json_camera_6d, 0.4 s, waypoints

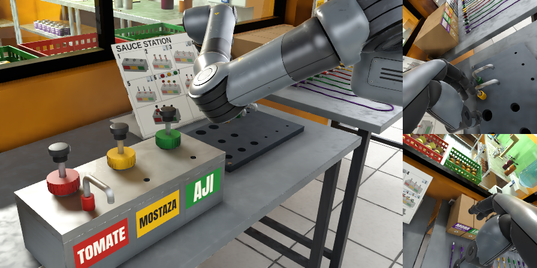R 346 -503 1258, -2 91 42, -49 -38 79, 96, tips 17 -13 122, 29 106 123, 6 107 125, -18 107 121. L 56 -146 1190, -1 91 42, -48 36 -80, 29, tips 17 -24 123, 26 -70 125, 6 -70 125, -13 -40 66. Base. Camera 543, 3 -90 -43
{"right": {"position": [0.346, -0.503, 1.258], "rotation": [-0.872, 0.191, -0.451, -0.490, -0.380, 0.785], "gripper": 0.096, "thumb": [0.017, -0.013, 0.122], "index": [0.029, 0.106, 0.123], "middle": [0.006, 0.107, 0.125], "ring": [-0.018, 0.107, 0.121]}, "left": {"position": [0.056, -0.146, 1.190], "rotation": [0.880, 0.202, -0.430, -0.475, 0.364, -0.801], "gripper": 0.029, "thumb": [0.017, -0.024, 0.123], "index": [0.026, -0.070, 0.125], "middle": [0.006, -0.070, 0.125], "ring": [-0.013, -0.040, 0.066]}, "base": [0.000, 0.000, 0.000]}

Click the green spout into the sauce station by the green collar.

{"right": {"position": [0.346, -0.503, 1.258], "rotation": [-0.872, 0.190, -0.452, -0.490, -0.379, 0.785], "gripper": 0.096, "thumb": [0.017, -0.013, 0.122], "index": [0.029, 0.106, 0.124], "middle": [0.006, 0.107, 0.125], "ring": [-0.018, 0.107, 0.121]}, "left": {"position": [0.129, -0.156, 1.327], "rotation": [0.842, 0.245, -0.481, -0.539, 0.349, -0.766], "gripper": 0.031, "thumb": [0.017, -0.025, 0.123], "index": [0.026, -0.069, 0.125], "middle": [0.006, -0.070, 0.125], "ring": [-0.013, -0.040, 0.066]}, "base": [0.000, 0.000, 0.000]}
